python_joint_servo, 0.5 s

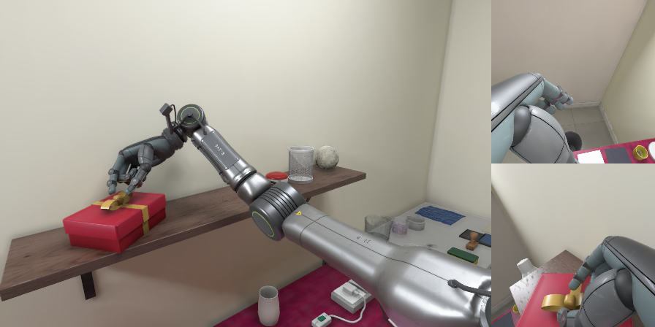R joints 73 54 49 -102 93 -159, 796 -451 1461, 0 72 -69, 100 -3 -3, 18, tips 18 31 148, 18 81 150, 8 52 88, -12 48 78, -25 48 70. L joints 55 112 130 100 -92 121, 436 419 1553, 51 -41 -76, -54 -84 10, 114, tips 18 13 147, 25 -124 148, 5 -124 149, -15 -125 145, -33 -123 122. Torso joints 870. Camera 315 48 1672, 31 -92 -25, -95 -31 -3
right.servo_j([1.267, 0.943, 0.855, -1.785, 1.623, -2.775])
right.gripper.move(0.018)
right.move_thumb(0.018, 0.031, 0.148)
right.move_index(0.018, 0.081, 0.150)
right.move_middle(0.008, 0.052, 0.088)
right.move_ring(-0.012, 0.048, 0.078)
right.move_little(-0.025, 0.048, 0.070)
left.servo_j([0.958, 1.954, 2.262, 1.746, -1.609, 2.111])
left.gripper.move(0.114)
left.move_thumb(0.018, 0.013, 0.147)
left.move_index(0.025, -0.124, 0.148)
left.move_middle(0.005, -0.124, 0.149)
left.move_ring(-0.015, -0.125, 0.145)
left.move_little(-0.033, -0.123, 0.122)
torso.move(0.870)

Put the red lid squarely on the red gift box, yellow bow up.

right.servo_j([1.195, 1.113, 1.032, -1.609, 1.699, -2.661])
right.move_thumb(0.018, 0.030, 0.148)
right.move_index(0.018, 0.080, 0.149)
right.move_middle(0.008, 0.052, 0.089)
right.move_ring(-0.012, 0.048, 0.079)
right.move_little(-0.026, 0.047, 0.070)
left.servo_j([0.959, 1.950, 2.261, 1.744, -1.614, 2.111])
